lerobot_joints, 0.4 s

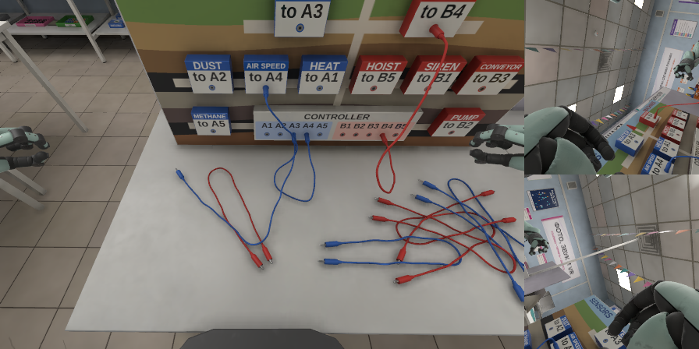R joints -2 63 29 117 -48 65 77, 413 -303 262, 54 68 -50, -3 61 79, 7, tips 14 25 91, 15 53 92, 5 36 62. L joints 5 52 34 117 158 -76 -53, 410 309 261, 54 -67 -50, 3 62 -79, 8, tips 15 -25 90, 15 -54 92, 5 -37 63. Torso joints 177. Base. Head 0 41. Camera 184 0 504, 59 0 -80, 0 -100 0
{"right_j1.pos": -1.7, "right_j2.pos": 62.6, "right_j3.pos": 29.4, "right_j4.pos": 116.5, "right_j5.pos": -48.3, "right_j6.pos": 65.2, "right_j7.pos": 76.9, "right_grip.pos": 9, "right_thumb_x.pos": 14.3, "right_thumb_y.pos": 25.0, "right_thumb_z.pos": 90.6, "right_index_x.pos": 14.7, "right_index_y.pos": 53.1, "right_index_z.pos": 91.7, "right_middle_x.pos": 5.4, "right_middle_y.pos": 36.3, "right_middle_z.pos": 62.3, "left_j1.pos": 5.1, "left_j2.pos": 51.7, "left_j3.pos": 34.0, "left_j4.pos": 116.8, "left_j5.pos": 157.6, "left_j6.pos": -75.5, "left_j7.pos": -52.6, "left_grip.pos": 10, "left_thumb_x.pos": 14.8, "left_thumb_y.pos": -24.9, "left_thumb_z.pos": 90.0, "left_index_x.pos": 14.7, "left_index_y.pos": -53.9, "left_index_z.pos": 91.6, "left_middle_x.pos": 5.0, "left_middle_y.pos": -36.7, "left_middle_z.pos": 62.6, "t1.pos": 177.0, "forward.pos": 0.0, "left.pos": 0.0, "turn_left.pos": 0.0, "pan.pos": -0.1, "tilt.pos": 41.3}

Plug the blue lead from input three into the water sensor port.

{"right_j1.pos": -1.7, "right_j2.pos": 62.6, "right_j3.pos": 29.4, "right_j4.pos": 116.4, "right_j5.pos": -48.3, "right_j6.pos": 65.2, "right_j7.pos": 76.8, "right_grip.pos": 9, "right_thumb_x.pos": 14.1, "right_thumb_y.pos": 25.0, "right_thumb_z.pos": 90.9, "right_index_x.pos": 14.6, "right_index_y.pos": 52.9, "right_index_z.pos": 91.6, "right_middle_x.pos": 5.4, "right_middle_y.pos": 36.3, "right_middle_z.pos": 62.6, "left_j1.pos": 5.6, "left_j2.pos": 54.0, "left_j3.pos": 30.9, "left_j4.pos": 120.1, "left_j5.pos": 146.0, "left_j6.pos": -69.5, "left_j7.pos": -51.5, "left_grip.pos": 10, "left_thumb_x.pos": 14.8, "left_thumb_y.pos": -25.5, "left_thumb_z.pos": 90.2, "left_index_x.pos": 14.7, "left_index_y.pos": -53.1, "left_index_z.pos": 91.6, "left_middle_x.pos": 5.0, "left_middle_y.pos": -36.2, "left_middle_z.pos": 63.2, "t1.pos": 177.0, "forward.pos": 0.2, "left.pos": 0.0, "turn_left.pos": 0.0, "pan.pos": 0.1, "tilt.pos": 41.3}
